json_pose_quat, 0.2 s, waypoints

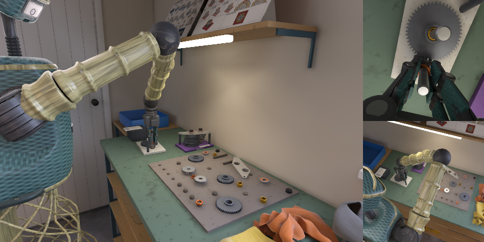R 599 163 68, 0 0 -100, 100 -3 0, 20. Base. Camera 236 -998 499, 42 87 -26, 90 -43 0
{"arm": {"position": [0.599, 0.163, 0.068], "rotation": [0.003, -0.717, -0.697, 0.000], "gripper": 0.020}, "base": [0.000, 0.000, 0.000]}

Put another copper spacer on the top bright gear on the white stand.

{"arm": {"position": [0.599, 0.164, 0.062], "rotation": [0.004, -0.717, -0.697, -0.001], "gripper": 0.000}}
